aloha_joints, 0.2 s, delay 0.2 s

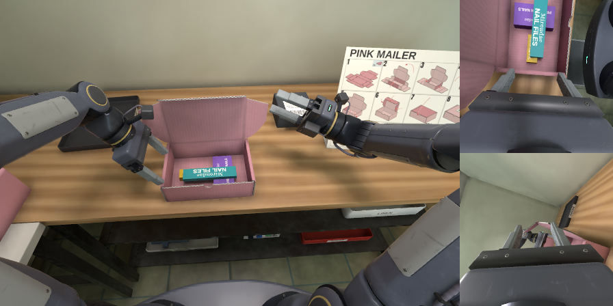R joints 13 19 -5 108 90 81 -66, 497 -148 209, 41 89 20, 41 1 -91, 60. L joints -17 12 -17 101 11 67 -93, 419 157 82, 1 -45 -89, -100 -2 0, 89. Torso joints 329. Base. Camera 49 -5 540, 66 -3 -75, -5 -100 0
[-0.291, 0.213, -0.290, 1.769, 0.197, 1.161, -1.621, 0.81, 0.232, 0.337, -0.081, 1.882, 1.565, 1.419, -1.158, 0.54, 0.329, 0.000, 0.000, 0.000]

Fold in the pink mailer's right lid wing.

[-0.293, 0.220, -0.293, 1.788, 0.181, 1.139, -1.625, 0.81, 0.235, 0.480, -0.117, 1.473, 1.201, 1.528, -1.367, 0.54, 0.328, 0.000, 0.000, 0.000]
